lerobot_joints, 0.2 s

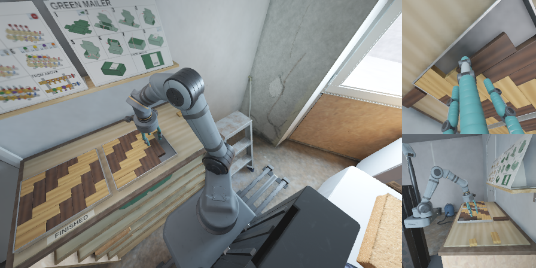R joints 42 -67 20 106 -21 50 107, 556 38 72, 24 0 -97, -97 0 -24, 64. Torso joints 678. Base. Camera 1 120 659, 52 -41 -75, -62 -79 0
{"j1.pos": 42.0, "j2.pos": -66.8, "j3.pos": 19.6, "j4.pos": 105.6, "j5.pos": -21.3, "j6.pos": 49.6, "j7.pos": 107.4, "grip.pos": 50, "t1.pos": 677.7, "forward.pos": 0.0, "left.pos": 0.0, "turn_left.pos": 0.0}

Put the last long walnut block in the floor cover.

{"j1.pos": 39.9, "j2.pos": -61.8, "j3.pos": 23.1, "j4.pos": 98.7, "j5.pos": -22.4, "j6.pos": 51.0, "j7.pos": 104.2, "grip.pos": 50, "t1.pos": 677.7, "forward.pos": 0.0, "left.pos": -0.2, "turn_left.pos": 0.0}
